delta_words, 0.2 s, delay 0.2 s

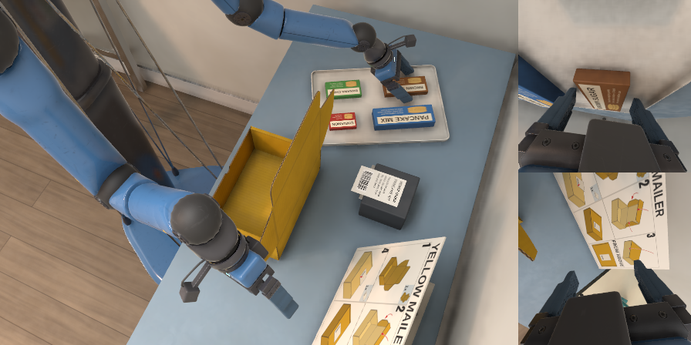R -60 825 201, 42 85 -31, 65 -52 -55, 94. L 317 1101 858, 63 77 -12, 19 0 98, 91. Base. Camera 1123, -8 88 47, 100 10 0

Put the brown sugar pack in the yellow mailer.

R right 0 L down 1 close 46 B500500500
